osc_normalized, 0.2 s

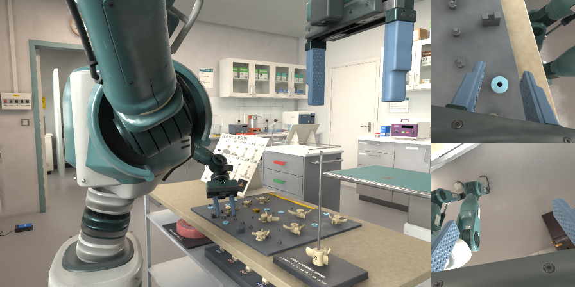R 257 -384 1255, 0 0 -100, 0 -100 0, 110. L 341 264 894, -10 -70 -71, -99 15 -1, 42. Base. Camera -1 -672 1233, 31 95 -10, 95 -31 -1

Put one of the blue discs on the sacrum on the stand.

[0.000, 0.000, 0.000, 0.000, 0.000, 0.000, -1.00, 0.004, 0.004, -0.039, 0.010, 0.008, 0.001, 0.29, 0.000, 0.000, 0.000]
